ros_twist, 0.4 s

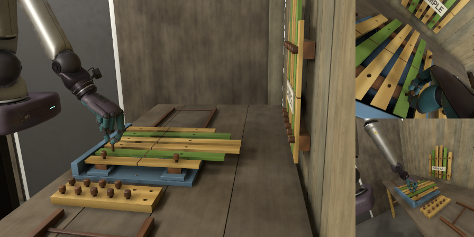R 424 -34 80, -4 1 -100, 100 -9 -4, 7, tips 15 35 124, 24 58 125, 6 56 126, -10 43 56, -22 42 51. Base. Camera 837 -834 362, -25 93 -26, 97 25 -5

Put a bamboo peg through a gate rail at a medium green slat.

twist: {linear: {x: 0.000, y: -0.001, z: -0.024}, angular: {x: 0.00, y: 0.00, z: 0.00}}
gripper: {position: 0.000}
thumb: {thumb_x: 0.000, thumb_y: 0.000, thumb_z: 0.000}
index: {index_x: 0.000, index_y: 0.000, index_z: 0.000}
middle: {middle_x: 0.000, middle_y: 0.000, middle_z: 0.000}
ring: {ring_x: 0.000, ring_y: 0.000, ring_z: 0.000}
little: {little_x: 0.000, little_y: 0.000, little_z: 0.000}
cmd_vel: {linear: {x: 0.000, y: 0.000}, angular: {z: 0.000}}
